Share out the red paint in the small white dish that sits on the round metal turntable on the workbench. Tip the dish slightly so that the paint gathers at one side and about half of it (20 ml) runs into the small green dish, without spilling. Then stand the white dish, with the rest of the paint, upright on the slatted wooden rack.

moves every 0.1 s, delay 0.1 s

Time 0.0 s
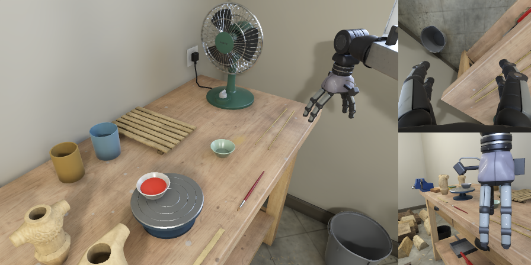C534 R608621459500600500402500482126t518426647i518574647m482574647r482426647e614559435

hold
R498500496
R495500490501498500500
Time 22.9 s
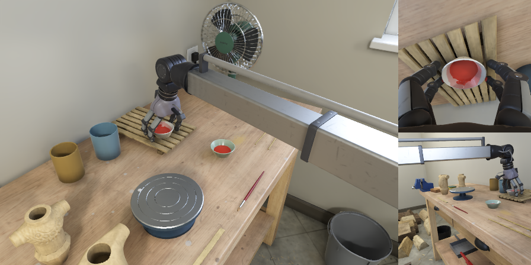C534 R466633451480597517426497432091t519446647i518553647m482553647r482448647e495574422

Ri500502500
hold
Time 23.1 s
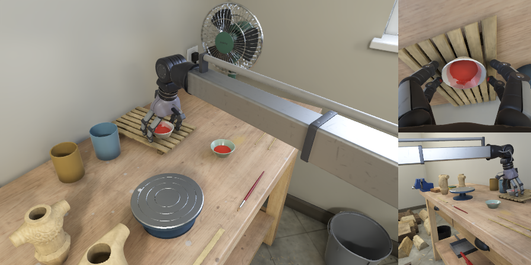C534 R466633451480597517426497432096t519444647i518556647m482555647r482445647e495574422

hold
hold
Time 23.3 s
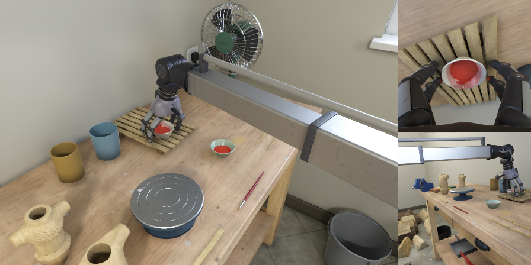C534 R466633451480597517426497432097t519444647i518556647m482556647r482444647e495574422

hold
hold
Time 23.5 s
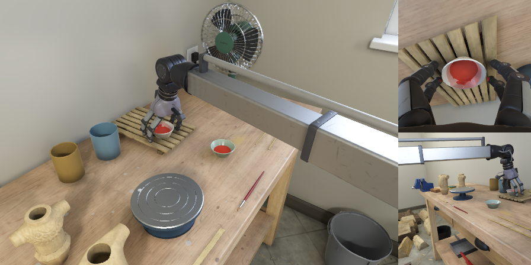C534 R466633451480597517426497432097t519444647i518556647m482556646r482444647e495574422

hold
hold
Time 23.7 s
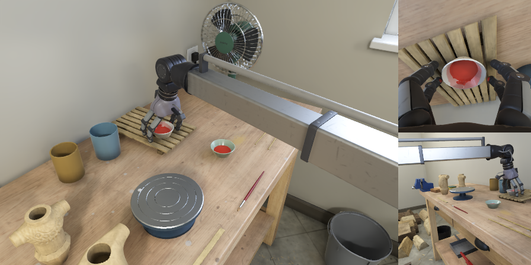C534 R466633451480597517426497432097t519444647i518556647m482556646r482444647e495574422

hold
hold
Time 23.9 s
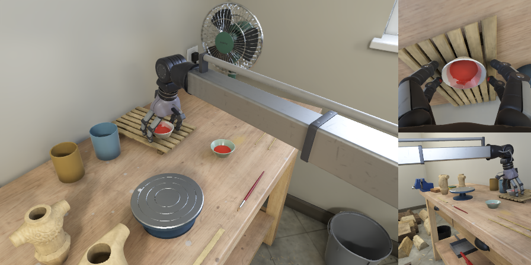C534 R466633451480597517426497432097t519444647i518556647m482556646r482444647e495574422

R500499500
R500494500e500494499
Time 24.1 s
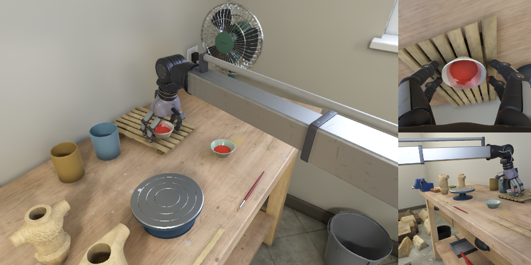C534 R466633451480597517426497432097t519444647i518556647m482556646r482444647e495574422

R500486500e500486499
R500478500e501480499
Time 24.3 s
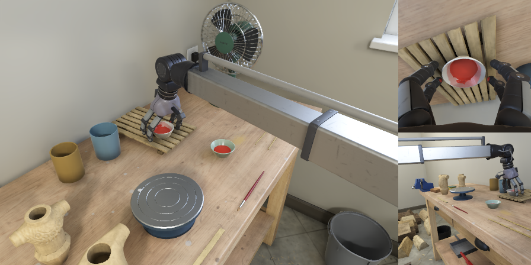C534 R466631451480597517426497432097t519444647i518556647m482556646r482444647e495572422

R500472500e502477498
R500469500e503476497
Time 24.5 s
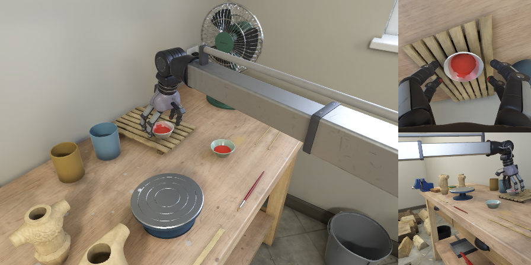C534 R466626451480596517426497432097t519444647i518556647m482556646r482444647e495567422

R500470500e502477497
R500470500e501477498
